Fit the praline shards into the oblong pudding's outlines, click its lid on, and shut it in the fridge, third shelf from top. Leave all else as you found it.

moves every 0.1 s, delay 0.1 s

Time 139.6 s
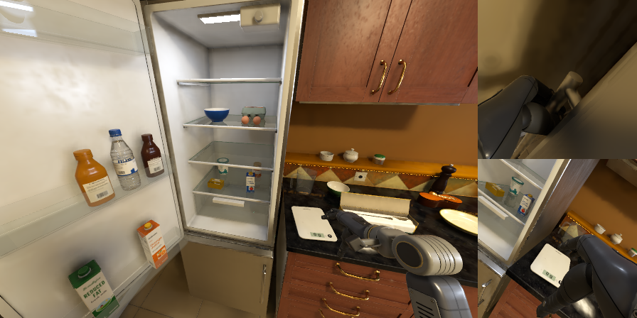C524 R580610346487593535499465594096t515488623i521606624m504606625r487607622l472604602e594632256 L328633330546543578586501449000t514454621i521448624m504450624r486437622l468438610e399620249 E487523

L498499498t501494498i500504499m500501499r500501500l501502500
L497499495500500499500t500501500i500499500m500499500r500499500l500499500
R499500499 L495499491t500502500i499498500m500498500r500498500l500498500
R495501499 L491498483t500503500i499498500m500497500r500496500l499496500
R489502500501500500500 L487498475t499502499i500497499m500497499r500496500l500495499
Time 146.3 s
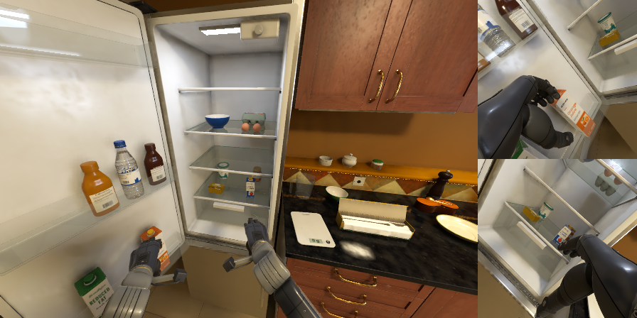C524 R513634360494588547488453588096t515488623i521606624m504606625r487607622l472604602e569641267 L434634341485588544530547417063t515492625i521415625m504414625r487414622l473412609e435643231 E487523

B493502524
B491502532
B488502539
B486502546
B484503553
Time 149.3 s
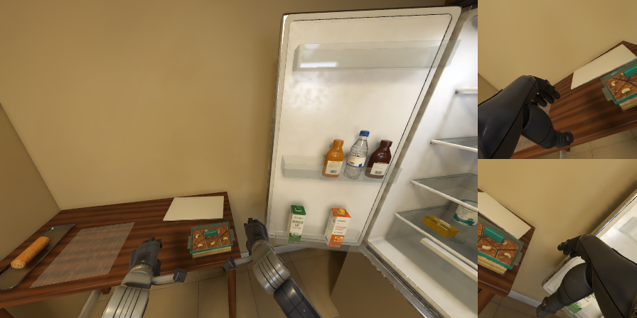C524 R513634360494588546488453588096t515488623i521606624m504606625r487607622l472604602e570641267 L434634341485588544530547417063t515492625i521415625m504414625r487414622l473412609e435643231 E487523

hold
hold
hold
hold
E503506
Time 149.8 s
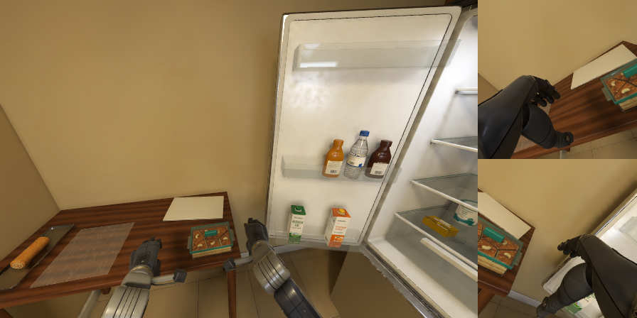C524 R513634360494588547488453588096t515488623i521606624m504606625r487607622l472604602e570641267 L434634341485588544530547417063t515492625i521415625m504414625r487414622l473412609e435643231 E487523

E513527
E526556
E538579
E540585
E533568
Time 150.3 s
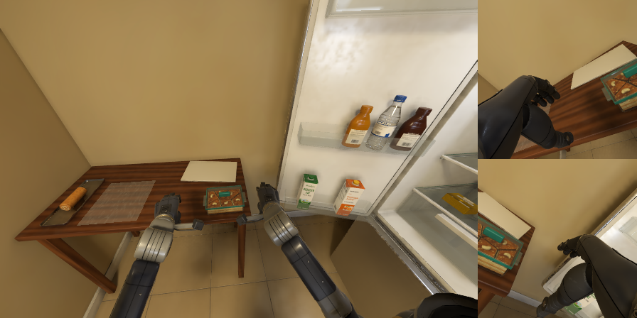C540 R532628359501588547501453588096t515488623i521606624m504606625r487607622l472604602e575634259 L450627351491588546518547414063t515492625i521415625m504414625r487414622l473412609e436637243 E495540

hold
hold
hold
hold
hold
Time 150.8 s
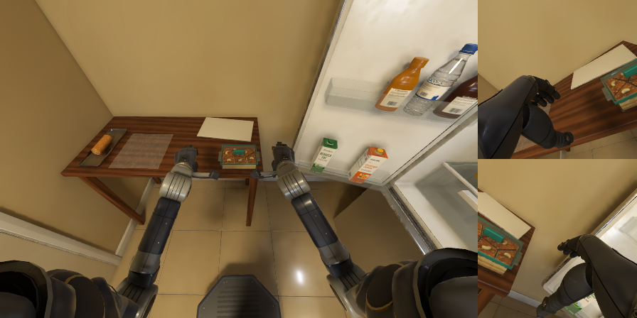C548 R541625358504588547507453588096t515488623i521606624m504606625r487607622l472604602e577632256 L459624356494588547512547413063t515492625i521415625m504414625r487414622l473412609e437634249 E499548

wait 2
Lt503498500i500497500
Lt526486499i501488499m500490501r500496500
Lt550461488i503465490m500472500r499481499l497494498
Lt551438471i505455480m500450490r497466495l493483492
Lt524427457i505459476m500447478r496454482l490472482
Lt490438459i503477482m500463478l491474480
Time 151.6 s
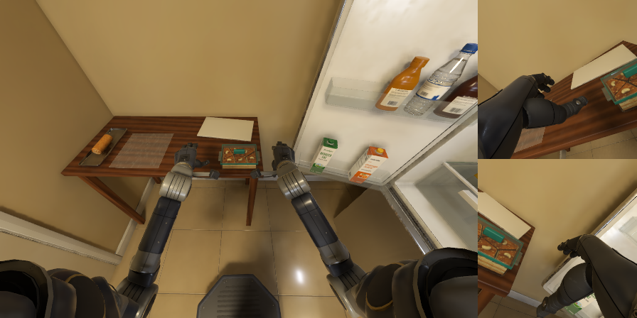C548 R541625358504588547507453588096t515488623i521606624m504606625r487607622l472604602e576632256 L459624356494588547512547413051t576432598i526368608m504364617r485379616l466395601e437634249 E499548

Lt481464476i501489489r498482487
Lt488488492m501494494r499490491l498494494
Lt494497499r499493493l499497496
Rt504502501i500502499 Lt497499500
Rt531521502i501510496m500507499r500502499 Lm500500499
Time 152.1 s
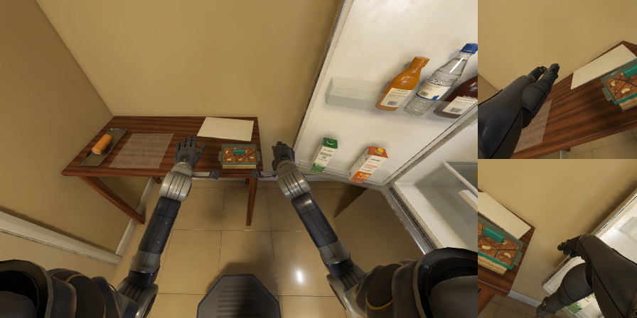C548 R541625358504588547507453588096t516488623i521606624m504606625r487607622l472604602e577632256 L459624356494588547512547413030t556397575i527357597m505347602r482356598l461378586e437634249 E499548

Rt555551491i503526485m500518496r499512496l498504498
Rt554578471i505533477m500531489r497520491l494509493
Rt519588454i505527478m500537480r496532480l490515487
Rt489567461i503517483m501524485r496524482l491515485
Ri501508491m501511491
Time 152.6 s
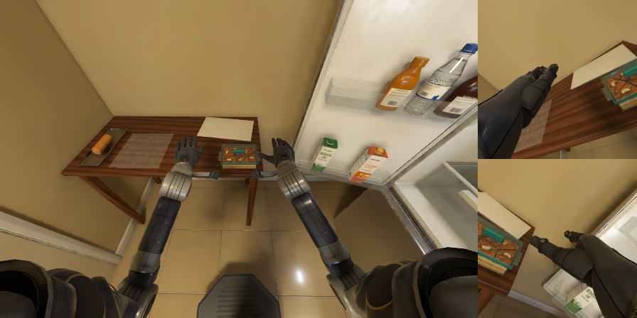C548 R541625358504588547507453588040t573588583i526639602m504648608r483639604l464616593e577632256 L459624356494588547512547413030t556396575i527357597m505347602r482355598l460377585e437634249 E499548

Rt486514491m500505494r499506494l497506493
Rt491506497
R500501499m500503497r500502498 L500501499
R500504499 L501504500
R501509500l499502497 L502509501
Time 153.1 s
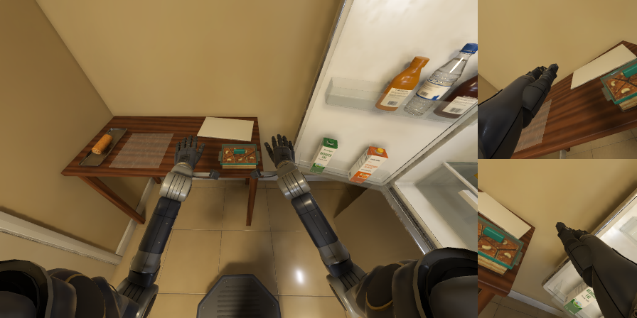C548 R541625358504588547507453588028t556604574i526640601m504653602r482645598l461620588e576632255 L459625356494588547512547413030t556396575i527357597m505347602r482355598l460377585e438634248 E499548

R501514502 L503514502
R501520503 L504520503
R501525503 L504525505
R502528504500501500500 L505528505500501500500
R501529504 L505529505
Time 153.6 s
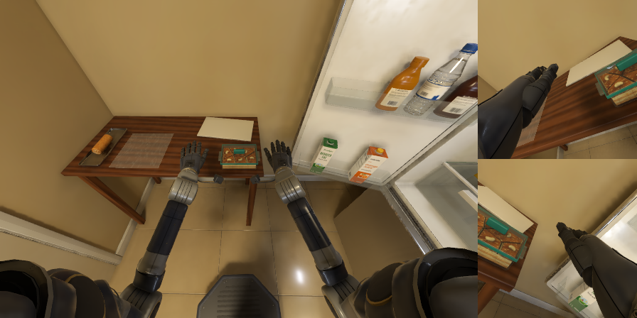C548 R541636360504588546507453588028t556604574i526640601m504653602r482645597l461620589e572634250 L461636359494588546512547412030t556396575i527357597m505347602r482355598l460377585e441635245 E499548

R501529504 L505530505
R501529504e494501493 L506529506
R502529504e497501496 L506529506
R501529504500501500500 L505529506500501500500
R501529505 L504529506
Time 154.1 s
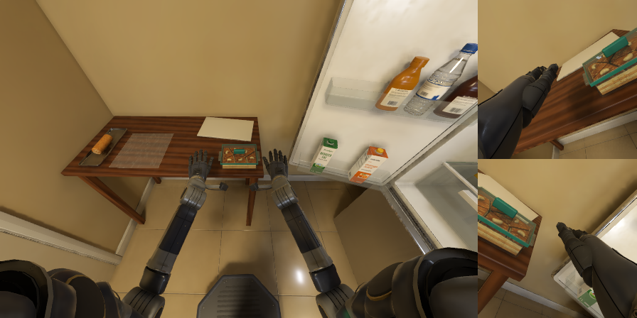C548 R542654364505589546508454588028t556604574i526640601m504653602r482645597l461620589e566635244 L464654363495588546511547412030t556396575i527357597m505347602r482355598l460377585e443635243 E499548

R500529506 L504528507
R500528508 L504528509
R499528511 L503528511
R499526513 L503526512
R499522512 L502521513e490495519
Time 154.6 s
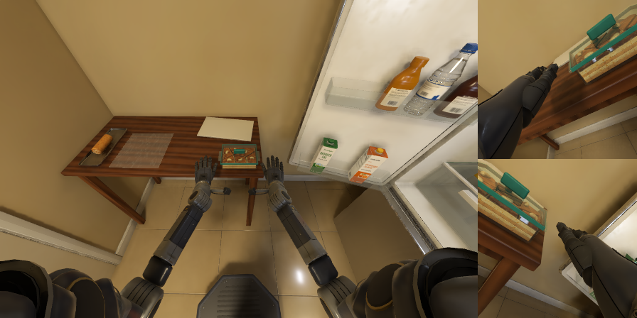C548 R542671369505589546508454588028t556604574i526640601m504653602r482645597l461620589e570634251 L466670369495588546511547412030t556396575i527357597m505347602r482355598l460377585e440634249 E499548

R499516509 L501516510
R499510506 L501510506
R499505503 L501505503
hold
L500500499
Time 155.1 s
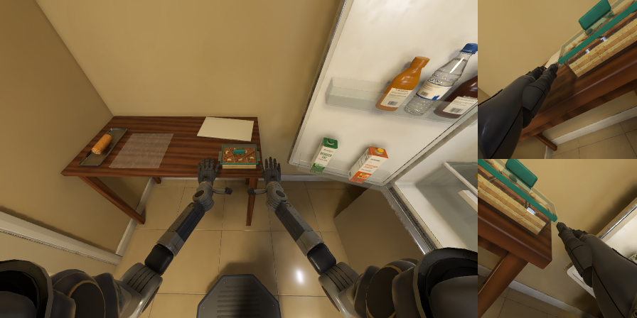C548 R541676373505588546508453588028t556604574i526640601m504653602r482645597l461620589e571633256 L467676372495588546511547412030t556396575i527357597m505347602r482355598l460377585e438633255 E499548

hold
hold
hold
hold
L501500499
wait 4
R500500500 L500499500
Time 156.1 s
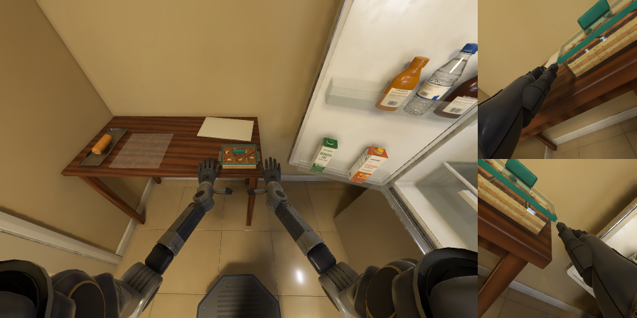C548 R541676373505588546508453588028t556604574i526640601m504653602r482645597l461620589e571633256 L467676372495588546511547412030t556396575i527357597m505347602r482355598l460377585e438633255 E499548

L500500500
R500500501 L500501500
R499500501 L501500501
R499500501 L501500501
R500501501 L500500501
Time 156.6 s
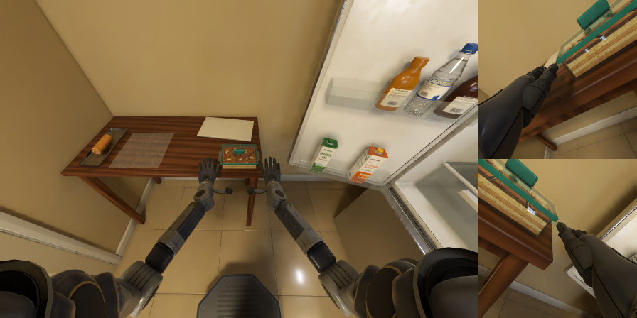C548 R541677374505588546508453588028t556604574i526640601m504653602r482645597l461620589e572632257 L467677373495588546511547412030t556396575i527357597m505347602r482355598l460377585e438633256 E499548

R500501501 L500500501
R499500501 L501500501
R499500501501500500500 L501501501
L500501501501500500500
R499500500
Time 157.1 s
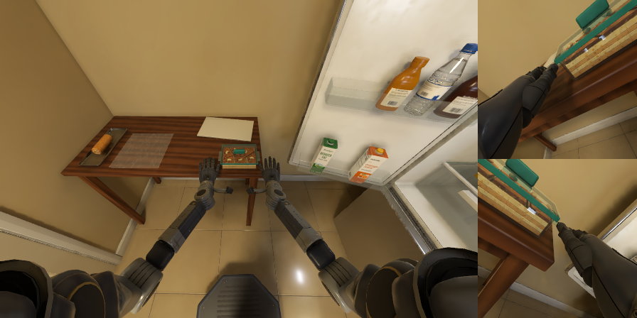C548 R541677375505588547508453588028t556604574i526640601m504653602r482645597l461620589e572632258 L468677374495588547511547412030t556396575i527357597m505347602r482355598l460377585e438632258 E499548

R499501501 L500500500
R500501502 L500500501
R500500502 L501501502
R500501502 L501502503
R499504505 L500504505t499499500
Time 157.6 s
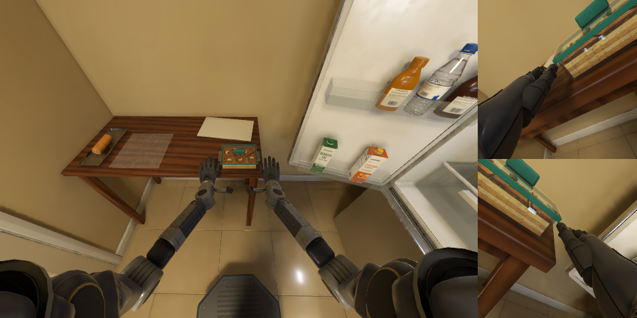C548 R540678376505588547508453588028t556604574i526640601m504653602r482645597l461620589e572632260 L468678376495588547511547413030t555396575i527357597m505347602r482355598l460377585e438632259 E499548

R499507509 L500507508t500499500
R499510513 L501509513
R499511515 L501510516t501500500
R499508517e501490526 L501508517t496498500
R499505518 L501505518t497499500
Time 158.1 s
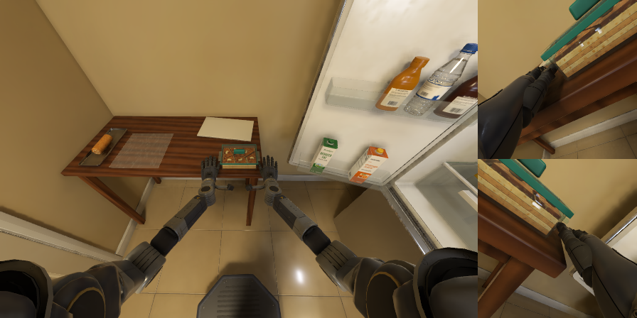C548 R540684384505588547508453588028t556604574i526640601m504653602r482645597l461620589e573628271 L468683383495588547511547413029t555396574i527357597m505347602r482355598l460377585e438628269 E499548

R500501519 L501502519t499499500
R499499519 L501499519t498499500
R499498518 L500498518t499500500
R499498517 L500498517t502501500
R499498513501500500500 L500497513501500500500t502501500
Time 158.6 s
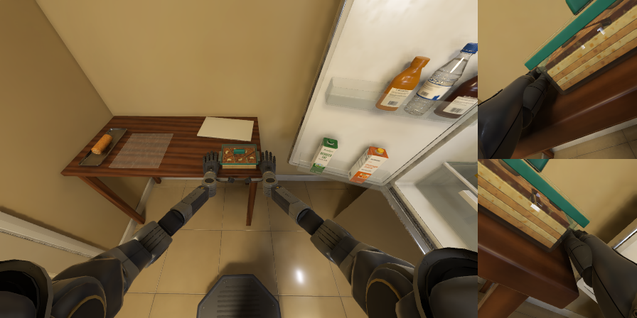C548 R539684395505588547508453588028t556604574i526640601m504653602r482645597l461620589e569622283 L469684394495588547511547413029t553395574i527357597m505347602r482355598l460377585e442622281 E499548

R499497508502500500500 L500497508502500500500
R501496503503500500500 L500497503503500500500t501500500
R500497500503500500500 L500497500503500500500
R501498499503500499500 L500497500503500501500
hold
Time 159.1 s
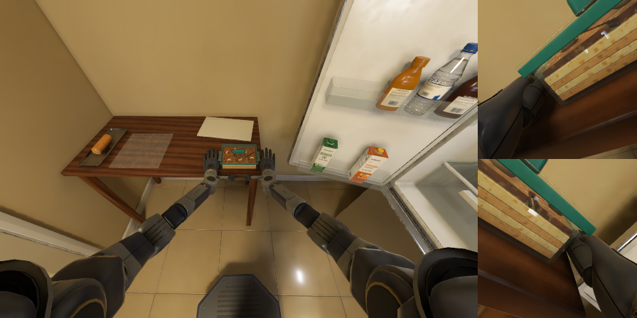C548 R539683398505586551508449585028t556604574i526640601m504653602r482645597l461620589e568621285 L469683397494586551510551415029t555396574i527357597m505347602r482355598l460377585e443621284 E499548

R500498499 L500497499t501500500
Lt502501500
Rt499500500
hold
hold
Rt499501500 Lt501500499
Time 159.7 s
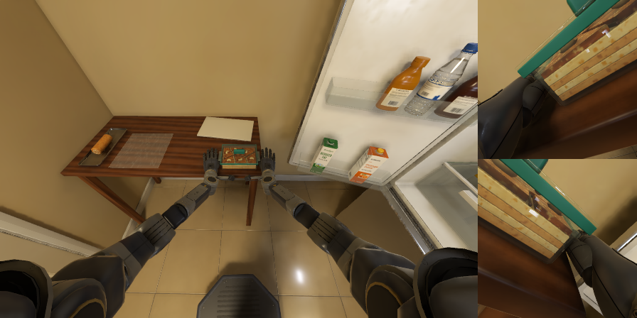C548 R539683398506586551508448585028t555604574i526640601m504653602r482645597l461620589e568621285 L469683397494586552510552415030t556397575i527357597m505347602r482355598l460377585e443621284 E499548

R498498499500499500500 L503498499500502500500
R495498500500496500500 L506498500500504500500
R493497501500494501500t501500500 L507497501500505500500t501500499
R492496501500494501500t502499500 L509496501500506500500t502500499
R491496501500494500500t507498499 L509496501500506500500t503500499
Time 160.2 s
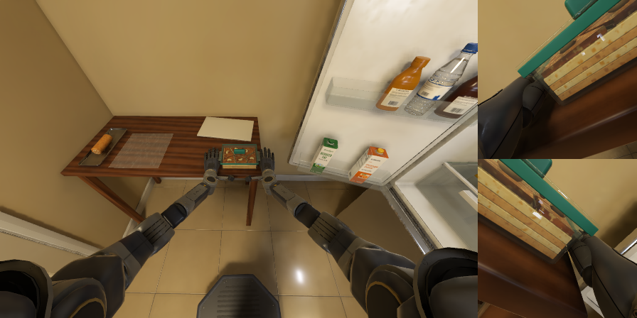C548 R538683398502586552503448586026t548606575i526640601m504653602r482645597l461620589e569621285 L470683398498586552506552415028t549395575i527357597m505347602r482355598l460377585e442620284 E499548

R490496500500495499500t509497499 L510496500500505501500t506501499
R489495499500496498500t512496499 L510495499500504501500t509502498
R488493498 L511493498t511502498
R488491498t514496498i501503496 L511490498t512503498
R488489497t516496498i501504495 L512488497t513503497
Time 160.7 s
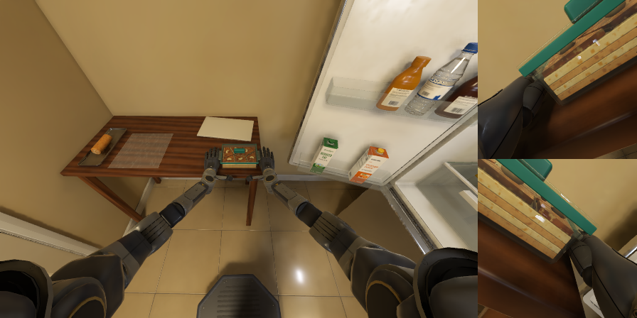C548 R537683399499586551501449586026t546606576i526640601m504653602r482645597l461620589e570620285 L471682398502586551504551414027t546394576i526357597m505347602r482355598l460377585e441620283 E499548

R487484495t518496497i501504494 L512484495t514503497
R487479492i501504494 L512479492t516504496
R486474489501497497500t517496496i501503495 L512474489t517504496
R485471486t518496496i501503494 L512471486t518504496
R485467482t519495496i500503494 L512468483t519505495
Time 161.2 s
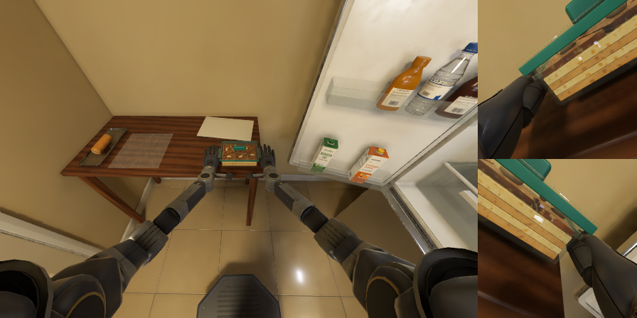C548 R537673395498586551503449586027t546606575i527642598m504653602r482645597l461620588e574623279 L471673395502586551505551414027t547394575i526357597m505347602r482355598l460377585e437624277 E499548

R485465479t521494496i500503494 L512465480501503505500t520505495
R484464477t522494495i500503494 L512463477t523506495
R484463475t523493495i501503493 L512463475t523507496
R484462473t525492495i501504492 L512462474t525508494
R484461471t526491495 L513461472
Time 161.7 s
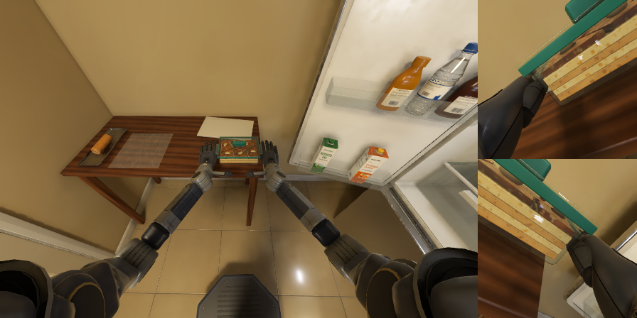C548 R536656385498586551504449586028t547606574i527646593m504653602r482645597l461621588e579627269 L470656384502586551506551414027t547394575i526357597m505347602r482355598l460377585e432628266 E499548

R484460469i500499498 L513460469t526510495
R484459467t528489496i500499501 L512459467t527511496
R484458465i500498504 L512459465
R484457463t529488495i500498505 L512458463t528511496
R484457461t530488495i500498505 L512458462t529512495
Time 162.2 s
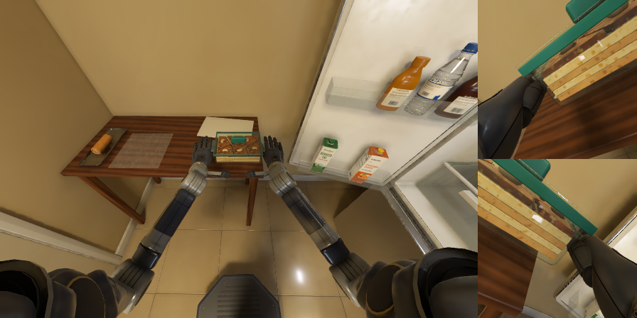C548 R535636369498586552504448586028t547606575i527645593m504653602r482645597l461621588e579630258 L470636368502586552506552415027t548394575i526357597m505347602r482355598l460377585e433632254 E499548

R484457461t531487494 L511458462
R484458460 L511458461t530512494
R485458460t532487493 L511458461
R485460462t533486493 L511460463t531512494
R486463465 L510464466
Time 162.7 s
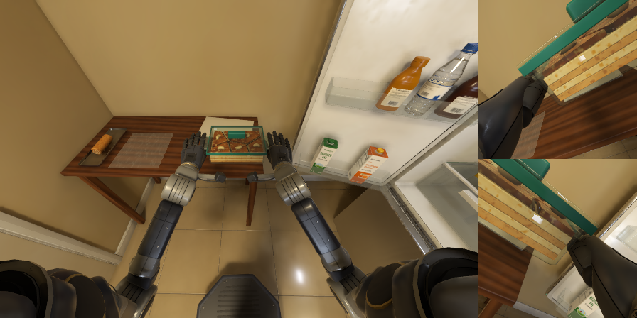C548 R534614351498585552505448585027t548606575i527644596m504653602r482645597l461621588e576632255 L468614350502585552507552415027t548394575i526357597m505347602r482355598l460377585e437634249 E499548

R487469470 L510469471t531513494
R487475475 L510475476t533514494
R488481480 L510481481t534514494
R488486485l500502497 L511487486t535516495
R488492489 L511492490t537517494
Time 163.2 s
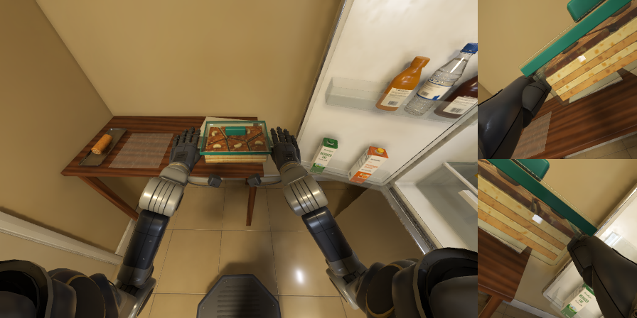C548 R534603341498586552505448585027t548607574i527644596m504653602r482645597l461621588e578630260 L468603340502585552507552415028t550395574i526357597m505347602r482355598l460377585e435632253 E499548

Lt535516494
Rl499502497 Lt535516494
R489498495t532486495 L512497496t533516496
Lt532515495
hold
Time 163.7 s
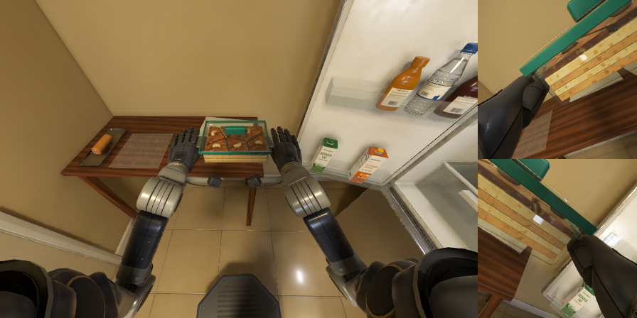C548 R534602340498586552505449586028t548606575i527644596m504653602r482645597l460621588e577630261 L468602339502586551507551414028t549394575i526357597m505347602r482355598l460377585e434632254 E499548

Rt533486494 Lt533515493
Rt534485494 L512497496501506505500t533515493
R489497496500494495500 L512497496501507505500
R489497496500493495500 L512498496501508505500t532514493
R489498496501492494500t534485493 Lt534515493
L512497497501507505500t534515493
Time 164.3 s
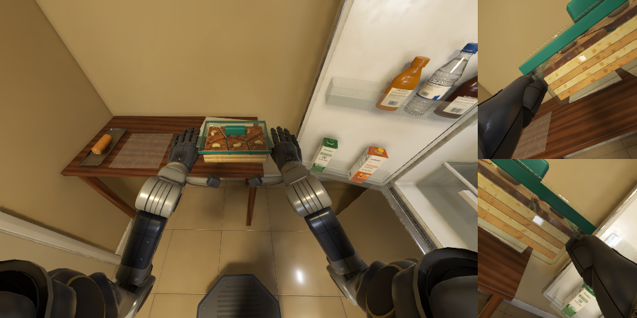C548 R534602340497586551504449586028t548606575i527644596m504653602r482645597l460621588e578630261 L468602339503586552506551414027t548394575i526357597m505347602r482355598l460377585e434632253 E499548

Rt536484493
R488497495500494495500t537483492 Lt534515493
Rt536484492 L511498496
hold
R488498495501494495500 Lt533514493
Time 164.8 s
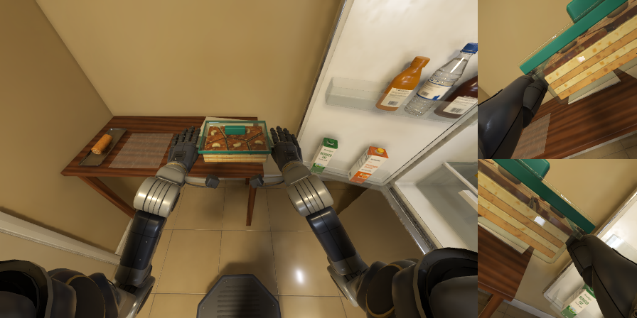C548 R534602340497586551502449586028t548606575i527644596m504653602r482645597l460621588e578630261 L468602340504585552505552415027t548394575i526357597m505347602r482355598l460377585e434632253 E499548

Rt535484493 L512497495500506506500
R488497495501493495500 L512497496500507506500
R488497496501492495500
R488497496501492495500t535484493 L512498497501507505500
R488497496501492495500 L513498496501508505500t533514494
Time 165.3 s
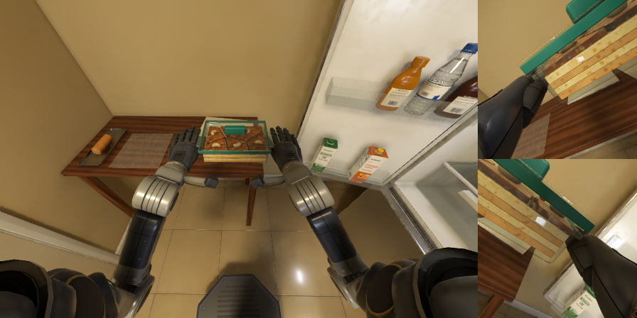C548 R534602341495586552501448586027t548606575i527644596m504653602r482645597l460621588e578630259 L468602340504586552503552414027t547393575i526357597m505347602r482355598l460377585e434632253 E499548

Rt537483492 L513498496
hold
R487498495500494494500 Lt533514494
hold
Li501500500
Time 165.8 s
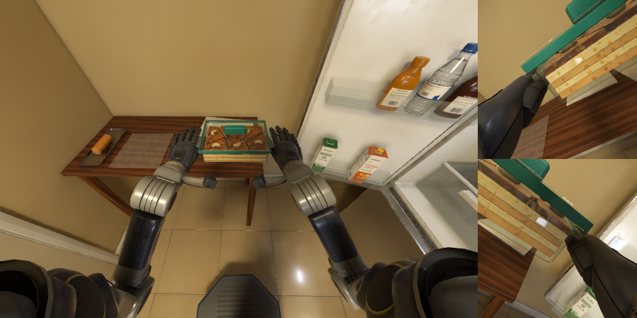C548 R534602341495586551500449586027t547606575i527644596m504653602r482645597l460621588e578630259 L468602340505585552502552415026t546393575i526357597m505347602r482355598l460377585e434632252 E499548

hold
B501499493
Rt536483493 Lt533513494 B503497480
L514498496500506506500i502500500 B504494466
R491498496 B506491453
